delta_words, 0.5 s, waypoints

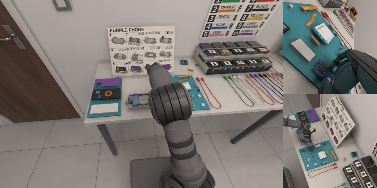R 171 545 470, 0 100 -8, 100 0 4, 17, tips 14 18 91, 14 59 91, 5 37 58. Base. Head -5 48. Camera 556, 0 74 67, 100 0 0

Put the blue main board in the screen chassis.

R left 137 up 28 near 25 tipaway 8 tipleft 3 close 3t500502498i500496499m500500500 B500500500 E499500
